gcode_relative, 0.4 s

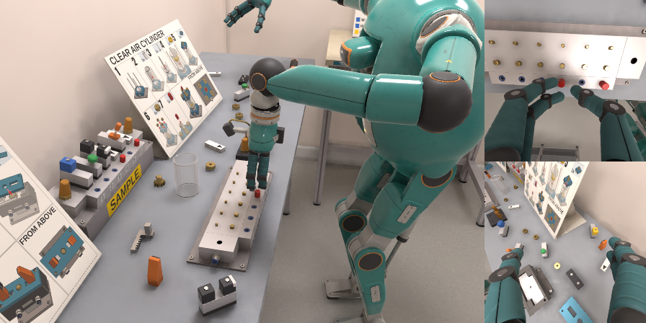R 459 -362 1073, 58 49 -65, 64 -77 0, 126, tips 0 -75 146, 12 74 147, -12 74 147. L 449 381 923, 5 2 -100, -25 -97 -3, 13, tips 0 17 145, 12 -19 147, -12 -8 144. Base. Camera 512 1128 1438, -3 -85 -53, -100 3 0

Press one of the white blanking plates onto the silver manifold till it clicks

T2 G91 G1 X27.7 Y-72.4 Z27.0 A-3.6 B-8.8 C-7.1 S35.4
T2 M100 (thumb) 0.0 3.1 0.5
T2 M100 (index) 0.0 -1.2 0.0
T2 M100 (middle) 0.0 -6.8 1.4
